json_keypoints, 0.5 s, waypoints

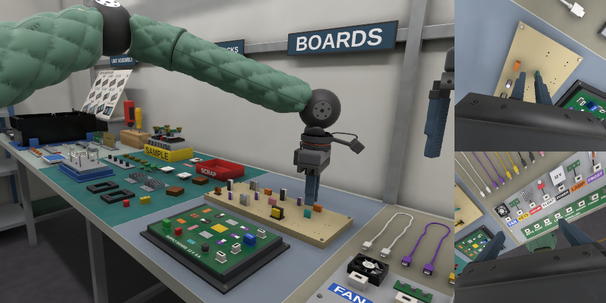R 740 8 231, 0 0 -100, 0 -100 0, 110. L 816 337 48, -1 0 -100, -87 -50 1, 20. Camera 332 -116 308, 48 85 -23, 87 -49 1
{"right": {"points": [740.1, 8.2, 351.2, 739.9, 72.8, 231.0, 739.9, -57.2, 231.3]}, "left": {"points": [817.0, 337.5, 167.6, 798.8, 327.1, 47.7, 833.4, 346.9, 47.4]}}

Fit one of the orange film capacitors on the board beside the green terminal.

{"right": {"points": [740.2, 8.2, 351.1, 739.8, 72.9, 230.9, 739.8, -57.1, 231.3]}, "left": {"points": [849.3, 344.1, 158.0, 830.0, 338.2, 38.0, 868.1, 349.7, 37.9]}}
